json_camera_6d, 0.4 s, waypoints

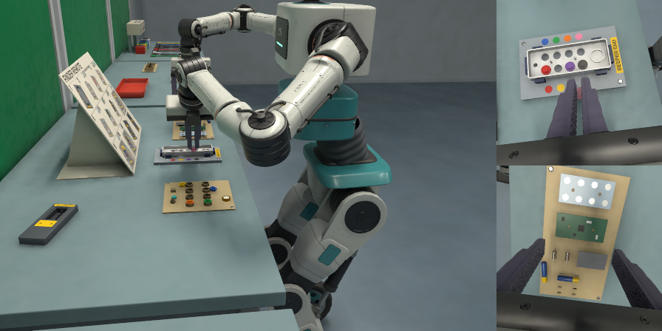R -193 -200 1498, -2 93 37, -99 3 -14, 98. L -151 -62 1196, -9 58 81, 99 -4 14, 8. Base. Camera 1252, 2 -93 -37
{"right": {"position": [-0.193, -0.200, 1.498], "rotation": [0.138, 0.370, -0.919, -0.990, 0.031, -0.136], "gripper": 0.098}, "left": {"position": [-0.151, -0.062, 1.196], "rotation": [-0.113, -0.813, 0.572, 0.989, -0.039, 0.140], "gripper": 0.008}, "base": [0.000, 0.000, 0.000]}

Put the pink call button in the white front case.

{"right": {"position": [-0.193, -0.200, 1.497], "rotation": [0.138, 0.369, -0.919, -0.990, 0.031, -0.136], "gripper": 0.098}, "left": {"position": [-0.155, -0.082, 1.268], "rotation": [-0.112, -0.814, 0.569, 0.989, -0.037, 0.142], "gripper": 0.008}, "base": [0.000, 0.000, 0.000]}
